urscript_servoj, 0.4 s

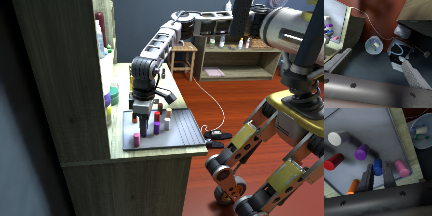R joints 87 15 -103 66 -87 76 -104, 535 -80 38, 0 0 -100, 43 90 0, 19. L joints 134 37 -107 72 -60 110 -144, 460 241 407, 0 0 -100, 0 100 0, 110. Torso joints 332. Base. Camera 680 458 469, -30 -79 -53, -94 33 5
servoj([1.5163, 0.2705, -1.8016, 1.1497, -1.5179, 1.3243, -1.8227]) # right
rq_move(211) # right
servoj([2.3371, 0.6387, -1.8617, 1.2646, -1.0413, 1.9260, -2.5099]) # left
rq_move(0) # left
set_torso([0.332])
set_base([0.000, 0.000, 0.0000])

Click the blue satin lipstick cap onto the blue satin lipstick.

servoj([1.5773, 0.3173, -1.7779, 1.2127, -1.4919, 1.3797, -1.8139]) # right
rq_move(234) # right
servoj([2.3371, 0.6378, -1.8617, 1.2643, -1.0412, 1.9260, -2.5095]) # left
